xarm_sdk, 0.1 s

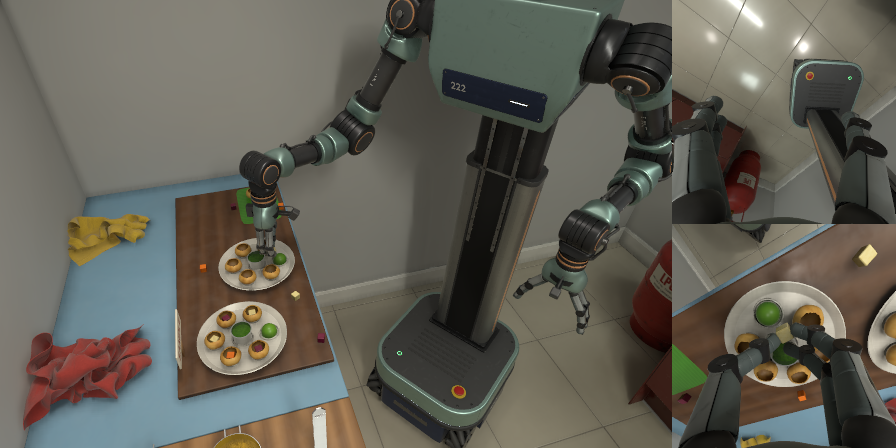R 482 -349 83, 0 0 -100, 83 56 0, 6, tips 0 -13 145, 12 15 147, -12 6 146. L 189 270 43, 0 0 -100, 0 -100 0, 126, tips 0 75 145, 12 -74 147, -12 -74 147. Base. Camera 1034 341 859, -59 -50 -63, -64 77 -1
right.set_servo_cartesian([482.4, -348.7, 82.5, -180.0, 0.1, 123.9])
right.set_gripper_position(39)
right.move_thumb(0.0, -12.6, 145.1)
right.move_index(11.5, 14.6, 146.9)
right.move_middle(-11.5, 6.2, 145.7)
left.set_servo_cartesian([189.3, 270.3, 43.4, -180.0, 0.1, 0.0])
left.set_gripper_position(850)
left.move_thumb(0.0, 75.1, 145.4)
left.move_index(11.5, -74.1, 146.5)
left.move_middle(-11.5, -74.1, 146.5)
base.move(0.0, 0.0, 0.0)

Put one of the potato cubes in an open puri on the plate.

right.set_servo_cartesian([462.4, -395.7, 78.5, -179.9, 0.1, 124.9])
right.set_gripper_position(0)
right.move_thumb(0.0, -8.8, 143.8)
right.move_index(11.5, 9.6, 145.1)
right.move_middle(-11.5, 6.1, 145.7)
left.set_servo_cartesian([189.0, 270.3, 43.5, -179.9, 0.1, -0.1])
base.move(0.1, 0.0, 0.0)
